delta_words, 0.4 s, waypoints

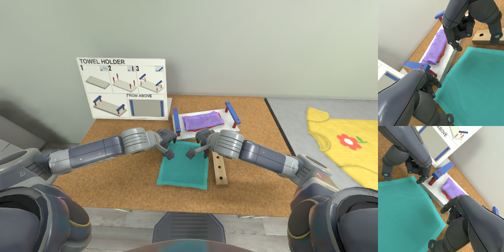R 58 510 274, 1 100 -1, -34 1 94, 42, tips 15 8 124, 15 86 126, 6 44 74, -10 41 66, -21 39 60. L -90 529 288, 0 100 0, -49 0 -87, 42, tips 15 -7 125, 15 -86 126, 6 -44 75, -10 -40 67, -21 -39 60. Base. Head 0 52. Camera 1375, 0 79 62, 100 0 0

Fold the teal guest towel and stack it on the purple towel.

R left 1 down 19 cw 1 close 1t500500500i500500500m500500500r500500499l500500500 L down 1 tipaway 0 open 1t500501500i500500500m500500500r500500500l501500500 B500500500
